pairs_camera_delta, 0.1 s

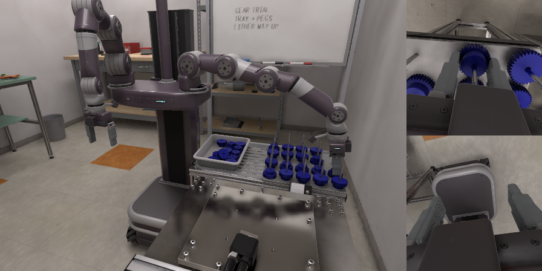R -407 22 984, 2 92 39, -94 -11 31, 94. L 514 129 937, 16 93 32, -42 36 -83, 42. Base. Camera 524, -2 -92 -39

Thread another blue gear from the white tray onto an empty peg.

R: position x=+0 y=+0 z=+0 | L: position x=+0 y=+1 z=+0 | base forward=+0 left=+0 turn_left=+0.0
